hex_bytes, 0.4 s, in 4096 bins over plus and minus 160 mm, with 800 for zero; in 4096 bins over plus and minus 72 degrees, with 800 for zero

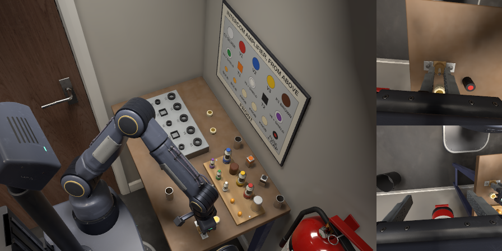R 88 1002 214, 0 100 1, -41 -1 91, 110. L 45 1188 461, 0 100 0, -41 0 91, 18. Camera 1224, 0 80 60, 100 0 0

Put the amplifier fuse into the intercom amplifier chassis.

8008008008008008000008058007FE7FD8047FFEF6
